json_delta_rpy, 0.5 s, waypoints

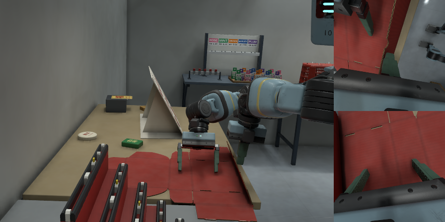R 637 -11 18, 1 59 -81, 100 -1 0, 109. L 508 32 70, 11 -2 -99, -99 0 -11, 0. Base. Camera 744 1088 484, 0 -97 -24, -100 -1 4

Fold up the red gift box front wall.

{"right": {"position": {"x": -2.1, "y": 2.6, "z": -18.0}, "rotation": {"roll": -0.7, "pitch": 0.2, "yaw": -0.1}, "grip": 1.00}, "left": {"position": {"x": 23.9, "y": 6.3, "z": -24.0}, "rotation": {"roll": 0.7, "pitch": 5.9, "yaw": 0.4}}, "base": {"forward": -0.1, "left": 0.0, "turn_left": 0.0}}
